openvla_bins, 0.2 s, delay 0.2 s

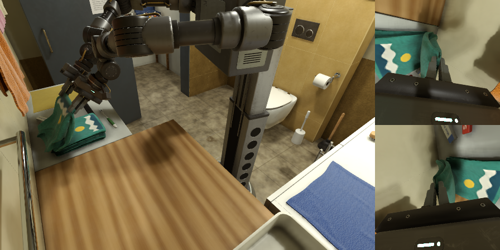R -523 -129 896, -54 84 -5, 50 37 78, 7. L -434 -59 805, -67 74 8, -49 -37 -79, 7. Base. Camera 1513, 0 -79 -62

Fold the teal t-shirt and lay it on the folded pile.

134 131 136 130 129 127 15 134 131 136 130 129 127 16 128 128 128
